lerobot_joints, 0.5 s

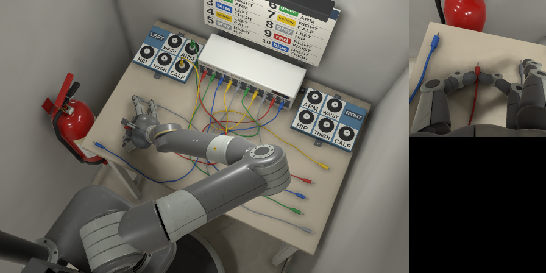R joints 37 90 47 122 37 -13 -66, 411 304 10, 4 71 -70, 98 11 17, 4, tips 0 -15 158, 30 103 173, 0 12 161, -30 117 163. Torso joints 946. Base. Camera 61 -271 1470, 29 21 -93, 52 -85 -3
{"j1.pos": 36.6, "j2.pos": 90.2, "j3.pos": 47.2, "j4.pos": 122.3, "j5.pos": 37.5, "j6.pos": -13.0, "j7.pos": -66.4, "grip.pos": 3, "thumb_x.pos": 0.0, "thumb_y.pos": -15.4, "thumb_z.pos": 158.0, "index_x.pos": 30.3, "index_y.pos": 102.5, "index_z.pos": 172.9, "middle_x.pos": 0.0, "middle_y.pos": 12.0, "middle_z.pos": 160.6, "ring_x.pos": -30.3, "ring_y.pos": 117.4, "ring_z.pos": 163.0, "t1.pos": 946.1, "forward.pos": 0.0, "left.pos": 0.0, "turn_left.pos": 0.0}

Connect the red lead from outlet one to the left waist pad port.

{"j1.pos": 34.8, "j2.pos": 83.2, "j3.pos": 50.4, "j4.pos": 125.1, "j5.pos": 44.2, "j6.pos": -14.5, "j7.pos": -68.7, "grip.pos": 0, "thumb_x.pos": 0.0, "thumb_y.pos": -0.4, "thumb_z.pos": 149.3, "index_x.pos": 30.3, "index_y.pos": 95.5, "index_z.pos": 175.9, "middle_x.pos": 0.0, "middle_y.pos": -11.2, "middle_z.pos": 145.9, "ring_x.pos": -30.3, "ring_y.pos": 103.7, "ring_z.pos": 172.4, "t1.pos": 941.1, "forward.pos": -0.1, "left.pos": 0.0, "turn_left.pos": 0.0}
